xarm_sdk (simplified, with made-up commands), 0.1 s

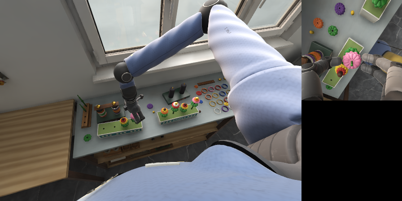R 531 -18 920, 0 1 -100, -91 -42 -1, 51, tips 0 -38 161, 15 36 162, -15 36 162. Base. Head -15 55. Camera 127 -23 1653, 55 -15 -82, -26 -97 0
arm.set_servo_cartesian([530.9, -18.0, 920.0, -179.6, 0.3, -65.1])
arm.set_gripper_position(285)
arm.move_thumb(0.0, -37.6, 161.2)
arm.move_index(15.2, 35.9, 162.2)
arm.move_middle(-15.2, 36.1, 162.2)
base.move(0.0, 0.0, 0.0)
head.move(-15.0, 55.0)

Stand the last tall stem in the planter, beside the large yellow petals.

arm.set_servo_cartesian([531.1, -17.8, 919.9, -179.6, 0.3, -65.1])
arm.set_gripper_position(284)
arm.move_thumb(0.0, -36.8, 160.9)
arm.move_index(15.2, 35.8, 161.8)
arm.move_middle(-15.2, 35.3, 161.9)
head.move(-14.9, 54.9)
